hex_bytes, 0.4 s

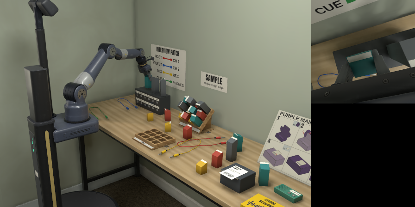R -56 656 2590, 32 92 24, 60 0 -80, 40. Base. Camera 884, 0 31 95, 100 1 0

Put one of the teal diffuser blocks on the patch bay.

7B08018EA800800800BAA800800800
